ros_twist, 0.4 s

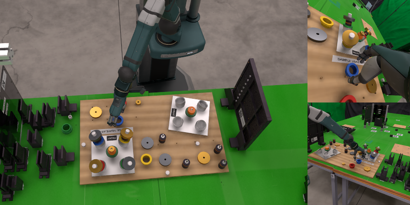R 484 -345 63, 1 -1 -100, 76 -65 1, 63, tips 15 8 125, 22 86 125, 4 86 126. Base. Camera 1157 -405 1448, -46 15 -88, 22 97 6

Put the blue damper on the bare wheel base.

twist: {linear: {x: 0.000, y: 0.002, z: -0.055}, angular: {x: 0.00, y: 0.00, z: 0.00}}
gripper: {position: 0.064}
thumb: {thumb_x: 0.000, thumb_y: 0.000, thumb_z: 0.000}
index: {index_x: 0.000, index_y: 0.000, index_z: 0.000}
middle: {middle_x: 0.000, middle_y: 0.000, middle_z: 0.000}
cmd_vel: {linear: {x: 0.000, y: 0.000}, angular: {z: 0.000}}
